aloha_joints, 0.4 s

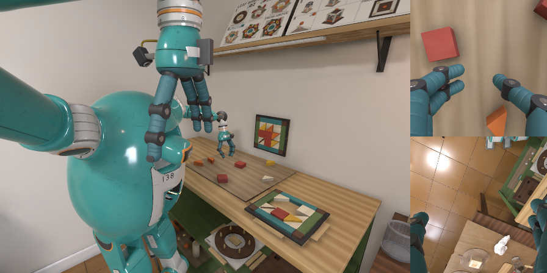R joints 122 84 -71 112 127 -109 -29, 327 -250 451, 0 0 -100, 0 100 0, 126, tips 0 -75 146, 12 74 147, -12 74 147. L joints -50 60 46 115 -94 74 -138, 159 567 88, 21 -12 -97, -57 -82 -3, 36, tips 0 27 145, 12 -26 147, -12 -26 147. Torso joints 483. Base. Camera 472 -506 534, -38 88 -28, 92 39 0
[-0.881, 1.051, 0.798, 2.005, -1.635, 1.287, -2.400, 0.29, 0.000, 0.027, 0.145, 0.012, -0.026, 0.147, -0.012, -0.026, 0.147, 2.122, 1.470, -1.236, 1.949, 2.222, -1.894, -0.498, 1.00, 0.000, -0.075, 0.146, 0.012, 0.074, 0.147, -0.012, 0.074, 0.147, 0.483, 0.000, 0.000, 0.000]

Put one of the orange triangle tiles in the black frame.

[-0.915, 0.891, 0.878, 2.009, -1.798, 1.488, -2.553, 0.29, 0.000, 0.027, 0.146, 0.012, -0.026, 0.147, -0.012, -0.026, 0.147, 2.125, 1.472, -1.234, 1.950, 2.223, -1.896, -0.496, 1.00, 0.000, -0.075, 0.146, 0.012, 0.074, 0.147, -0.012, 0.074, 0.147, 0.482, 0.000, 0.000, 0.000]
